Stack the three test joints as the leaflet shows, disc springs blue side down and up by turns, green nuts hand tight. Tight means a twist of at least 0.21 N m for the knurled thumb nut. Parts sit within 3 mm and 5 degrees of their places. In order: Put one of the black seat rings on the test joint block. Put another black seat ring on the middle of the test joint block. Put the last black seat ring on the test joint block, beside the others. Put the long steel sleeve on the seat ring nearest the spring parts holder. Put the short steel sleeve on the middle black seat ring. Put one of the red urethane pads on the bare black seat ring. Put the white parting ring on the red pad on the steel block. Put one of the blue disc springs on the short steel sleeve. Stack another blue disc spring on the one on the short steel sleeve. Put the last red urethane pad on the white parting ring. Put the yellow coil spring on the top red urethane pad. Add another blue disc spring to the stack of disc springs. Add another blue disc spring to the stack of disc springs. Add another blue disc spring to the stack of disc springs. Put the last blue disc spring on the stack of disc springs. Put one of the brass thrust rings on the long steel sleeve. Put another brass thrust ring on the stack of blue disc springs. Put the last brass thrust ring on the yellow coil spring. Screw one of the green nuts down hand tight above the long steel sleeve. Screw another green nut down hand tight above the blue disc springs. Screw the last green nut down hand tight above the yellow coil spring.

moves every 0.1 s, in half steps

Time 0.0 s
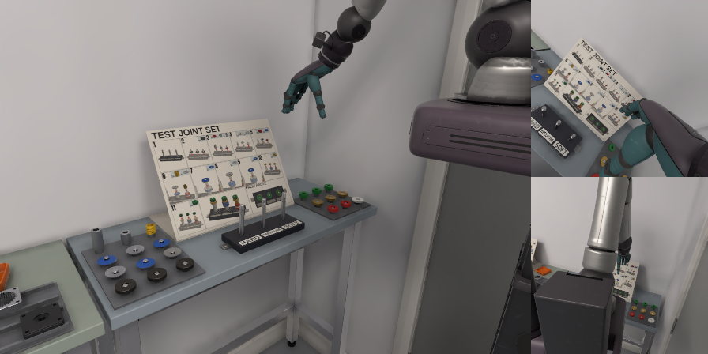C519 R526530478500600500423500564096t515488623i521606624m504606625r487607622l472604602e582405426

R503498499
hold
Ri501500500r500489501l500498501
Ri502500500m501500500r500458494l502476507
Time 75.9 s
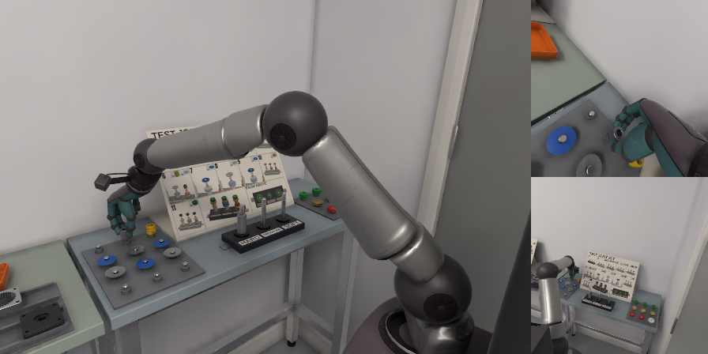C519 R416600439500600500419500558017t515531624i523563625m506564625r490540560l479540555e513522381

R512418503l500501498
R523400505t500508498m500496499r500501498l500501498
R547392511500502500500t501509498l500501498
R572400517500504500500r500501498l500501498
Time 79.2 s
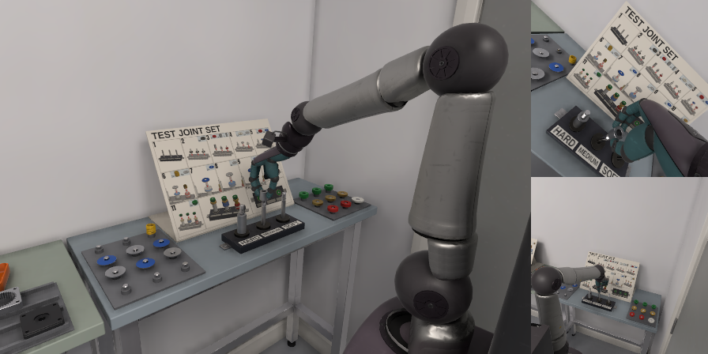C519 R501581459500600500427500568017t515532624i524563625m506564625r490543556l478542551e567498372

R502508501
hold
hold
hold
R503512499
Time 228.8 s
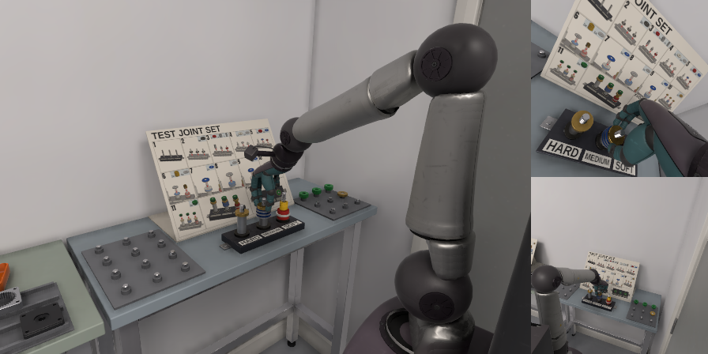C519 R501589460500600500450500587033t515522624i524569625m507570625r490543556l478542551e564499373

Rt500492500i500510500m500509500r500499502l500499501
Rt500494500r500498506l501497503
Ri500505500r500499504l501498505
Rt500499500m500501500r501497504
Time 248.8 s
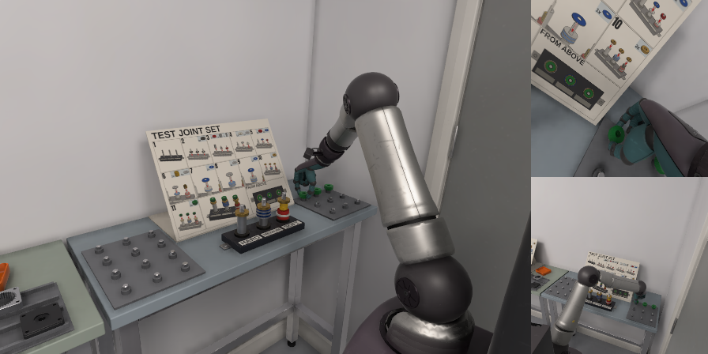C519 R535603517500600500436500577015t515526624i515568625m507544574r490540566l479539559e551515418

Rt500511498i501490498r500500497
R501496498m500500497r500500497l501500497
R501488498t501510498m500500497r500500497
R501476498m500500497r500500497l501501498
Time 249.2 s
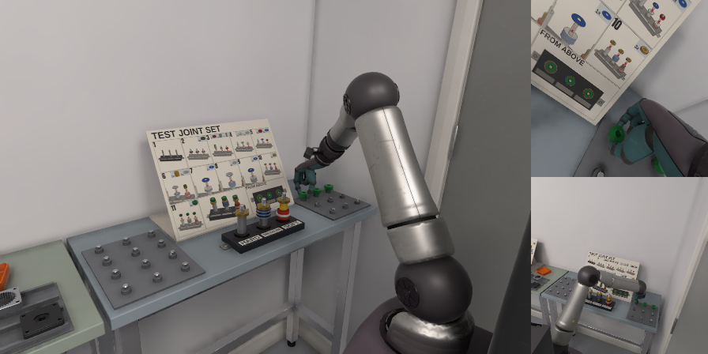C519 R535603517500600500436500577014t515527624i515568625m507544570r490540562l479539556e551515418

R501456498m500500497r500500497l500500498
R499436494
R492410486500496500500i502490497m500500497r500501497l500500498e495480466
R484392473500494500500
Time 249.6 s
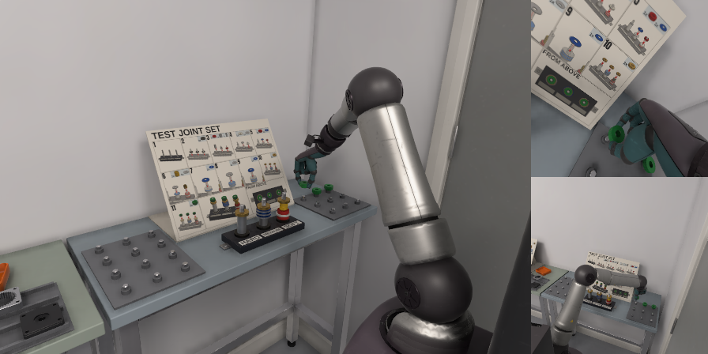C519 R534591516500600500436500577014t515527624i515567625m507544566r491540558l479540553e551513414

R467388451500488500500m500500497l500501498
R453400428500484500500i501490498m500500497r499501499
R438428407500480500500
R429454391500478500500
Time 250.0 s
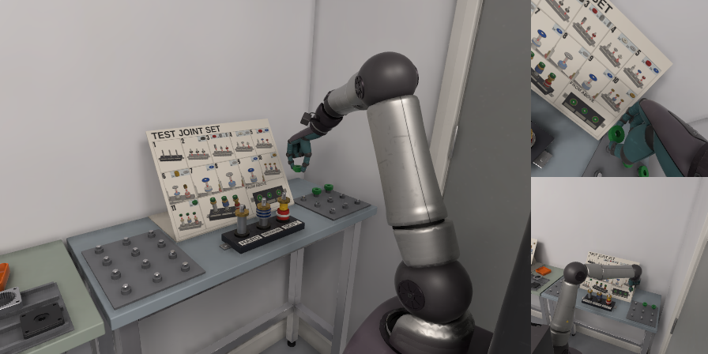C519 R526576504500600501429499570014t515527624i515568625m507544563r490541557l479540551e552507403

R423478385498474499500m500501499r500501499l500501499
R423490383498474499500
R421496381498474499500
R421498381499474502500
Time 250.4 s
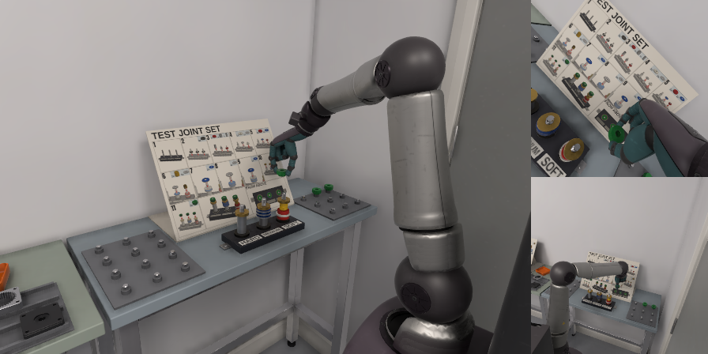C519 R512574484500600500419500559015t515527624i515568625m507545562r490542556l478541551e556502389

R421498381499474502500
R421498381500476500500
R421500381500478500500
R425502384500482500500
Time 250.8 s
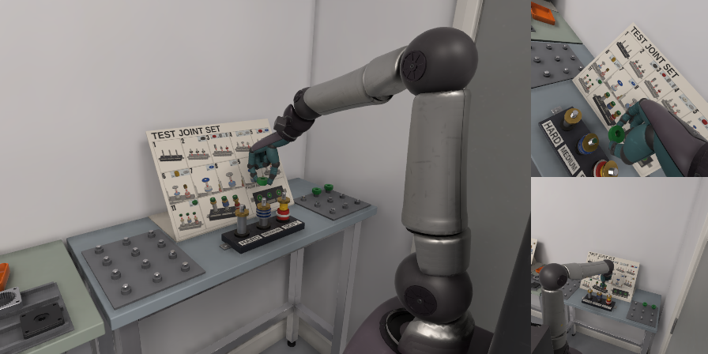C519 R500574467500600500412500548015t515527624i515568625m507545562r490542556l478541551e561499379

R431508392500488500500
R438514407500492500500
R456522432
R472524459499498502500
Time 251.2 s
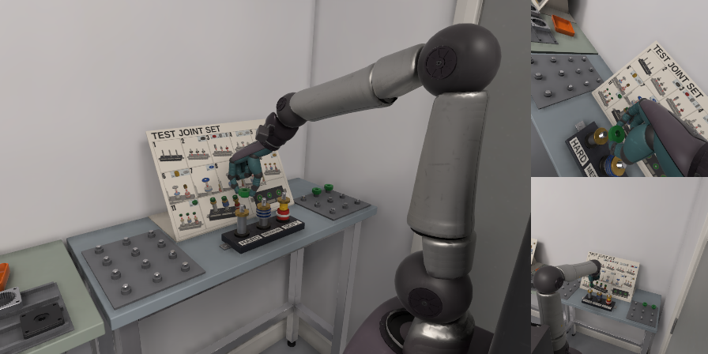C519 R488577450500600501410500543015t515527624i515568625m507545562r490542556l478541551e566498374

R488520481
hold
hold
hold
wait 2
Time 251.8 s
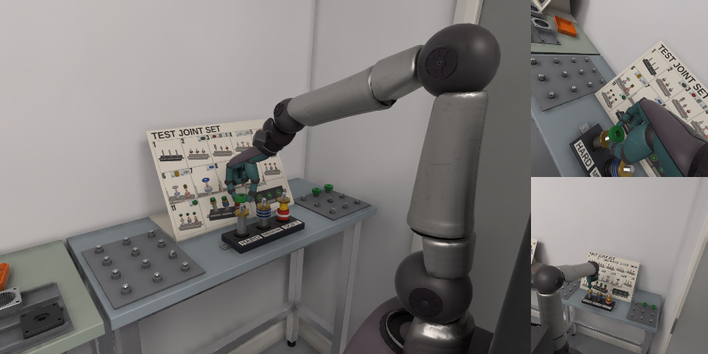C519 R487579448500600500410500543015t515527624i515568625m507545562r490542556l478541551e566498374

hold
R504498500
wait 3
R502500501
R500502500502500497500
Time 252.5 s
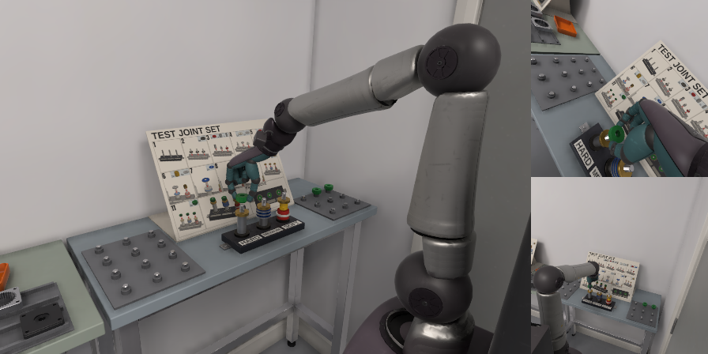C519 R487579448500600500410500543015t515527624i515568625m507545562r490542556l478541551e566498374

R500506500505500496500
R499510497
R501512498
R503512499
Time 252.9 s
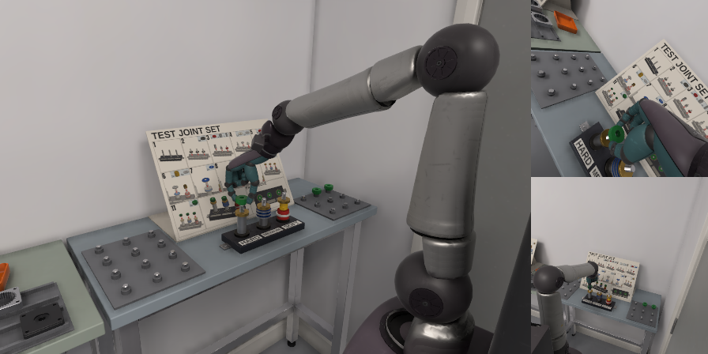C519 R487581448501600502410500543015t515527624i515568625m507545562r490542556l478541551e565498374

R503512499
R503512499
R503512499
R502512501
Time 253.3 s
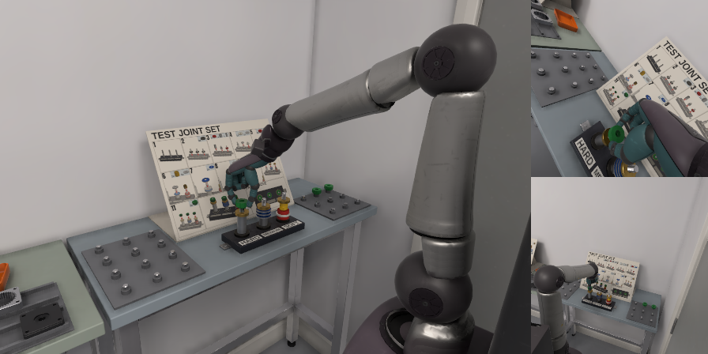C519 R487583448501600502410500543015t515527624i515568625m507545562r490542556l478541551e565498375

R502510501
Rt502510498r500501500
R503504499
hold
hold
R503498499
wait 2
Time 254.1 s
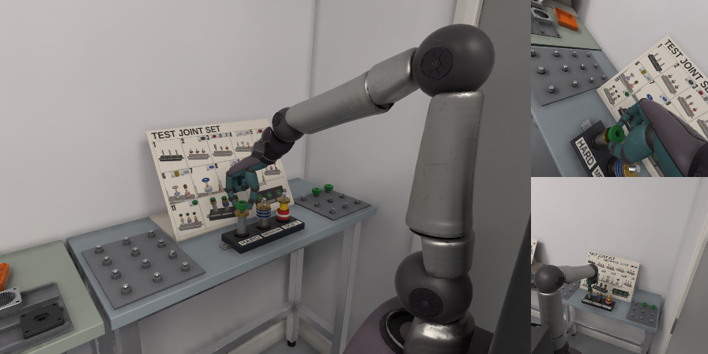C519 R487584448501600502410500543015t516527624i515567625m507545562r490543556l478541551e564499375

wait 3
R518500505t501505499i501495499
R537500509t500499500i500499500
R548500509t500497500i500502500
R552502504t499494500i500501499
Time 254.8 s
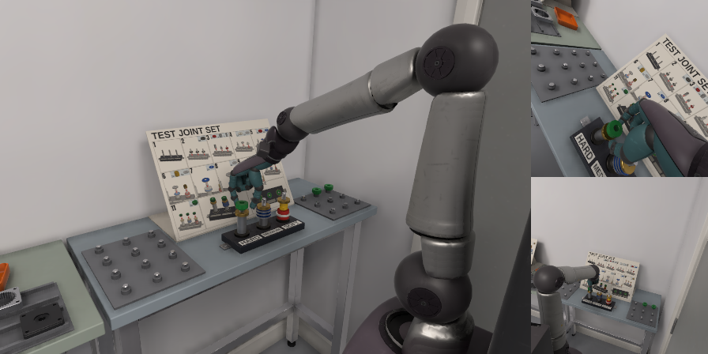C519 R491584449501600502410500543018t516527624i515575626m507545562r490543556l478541551e566498374

R544502490t500494500
R536502478t500496500
R521502466
R510500459i503492500
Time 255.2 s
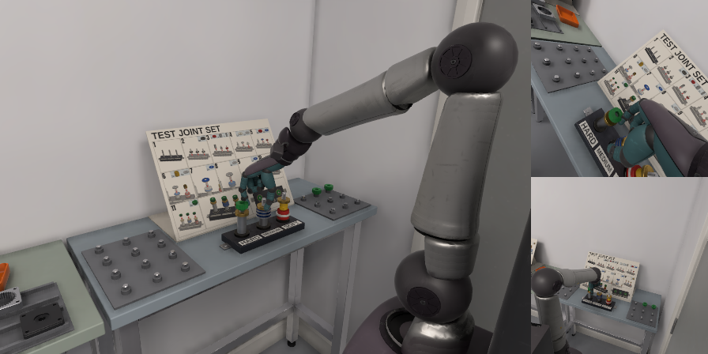C519 R497584448501600502410500543025t516521624i514577625m507545562r490543556l478541551e570498371

R492500457t500499500i503493500m500500501
R475500458
R465502473
R461502490i501504501
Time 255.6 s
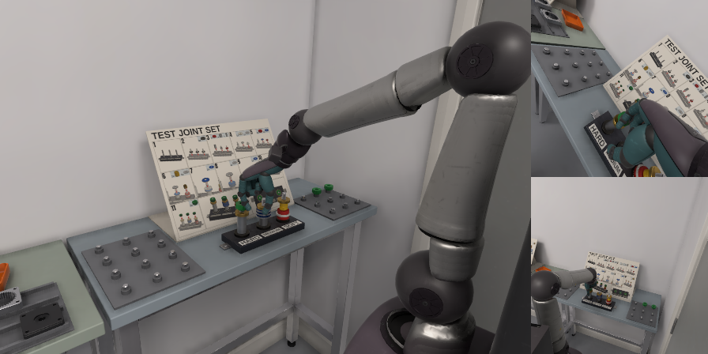C519 R495584441501600502410500543020t516520624i516566624m507545563r490543556l478541551e573498369

R464502508i500506501
R468502520i500508501
R479500534i499510501
R493500541i498510501
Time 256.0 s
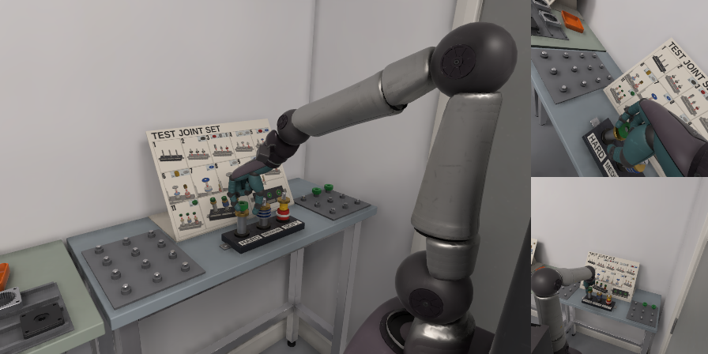C519 R489585443502600502409501542021t516520624i518568625m507545563r490543556l478541551e568498372

R510500544i498510501
R526502538
R534500524i498499500
R538500507i498497500
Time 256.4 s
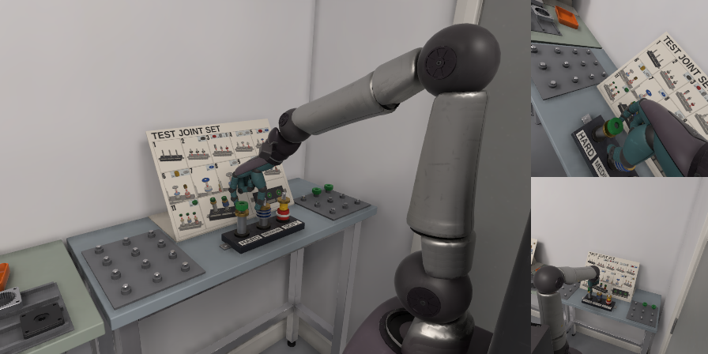C519 R492585449501600502410500543027t516520624i516580626m507545563r490543556l478541551e566498374

R539500491i499494500
R534498479i500493500
R523500467i501491499
R508500460i503489499
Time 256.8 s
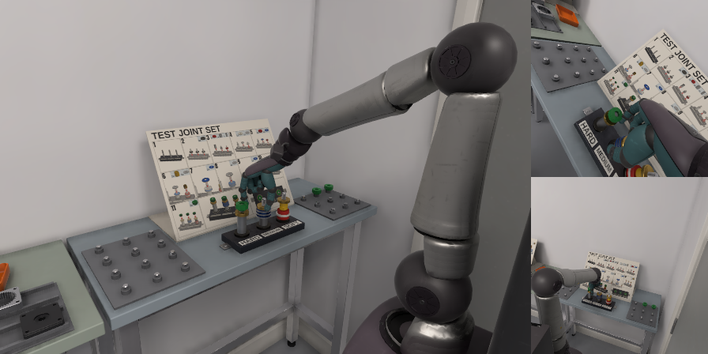C519 R498585448501600503410500544028t516520624i513580626m507545563r490543556l478541551e570498371

R491500454i503488499
R474502455i503492499
R463502472i502500500
R461504490i501504501
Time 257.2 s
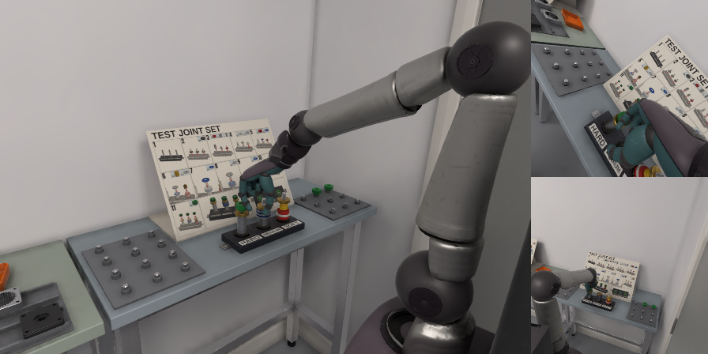C519 R495584441501600502410500543019t516520624i516564623m507545563r490543556l478541551e573498369

R462502507i500507502
R468502520i499510502
R479502534i499512502
R492500542i498512501
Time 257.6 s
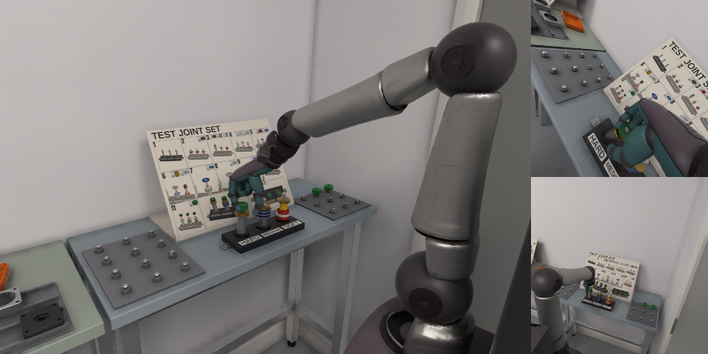C519 R489585443501600502409501542020t516520624i518566624m507545563r490543556l478541551e568498372

R509500546i498512501
R525500539i498506500
R534500521i498500500
R538498507i498498500
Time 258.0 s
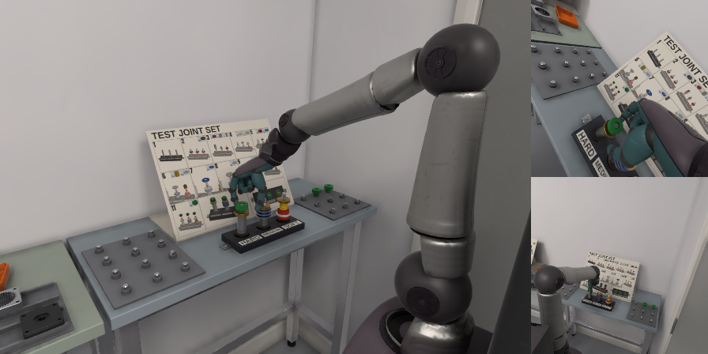C519 R492585449501600502410500543028t516520624i515581626m507545563r490543556l478541551e566498374

R538500493i499495500
R533500481i500493500
R523500467i501491500
R510500459i502489499
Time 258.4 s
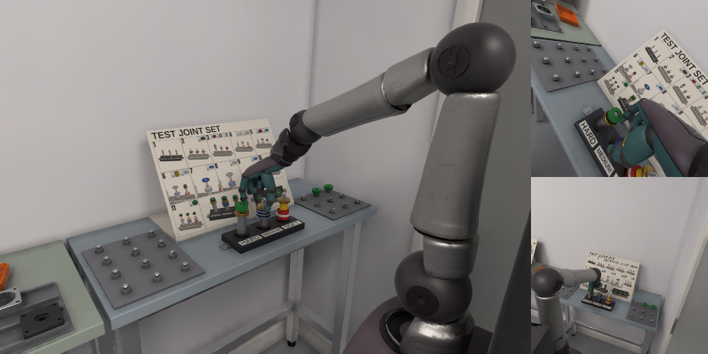C519 R497585449501600502410500543028t516520624i513581626m507545563r490543556l478541551e570498371

R491500454i503488499
R474502455i503491499
R463504472
R460504489i501503501
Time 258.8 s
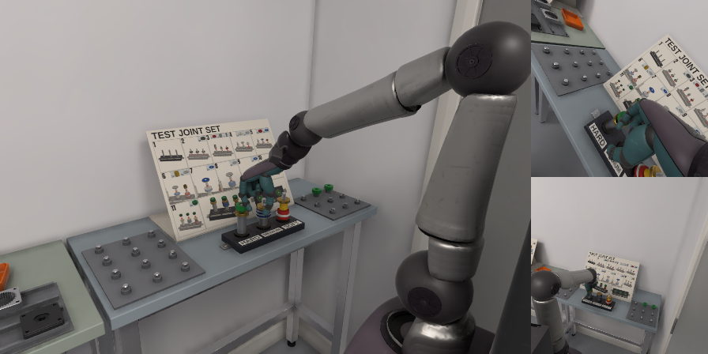C519 R495585442501600502410500543020t516520624i516564624m507545563r490543556l478541551e572498369

R462502507i500506501
R467502522i500509502
R479502534i499511502
R490500539i498512502
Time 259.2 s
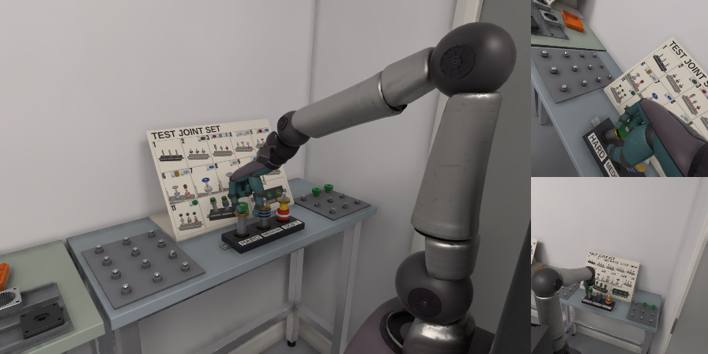C519 R489585443502600502409501542019t516520624i518564624m507545563r490543556l478541551e568498372

R499498535i498514502
R506500528i497509500
Ri497502499
Ri499498499
